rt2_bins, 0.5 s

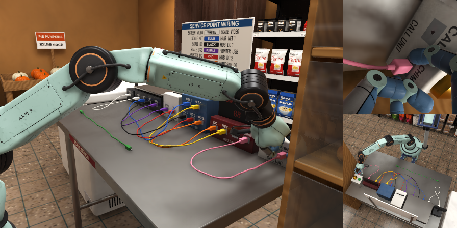R 665 -391 846, 61 -2 -79, 79 -2 61, 35, tips 0 28 100, 22 9 141, -23 7 140. Base. Camera 31 -738 1153, 57 77 -28, 81 -59 1

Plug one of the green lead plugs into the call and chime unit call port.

0 128 128 128 128 128 128 200 128 128 129 125 128 130 132 129 131 128 128 128
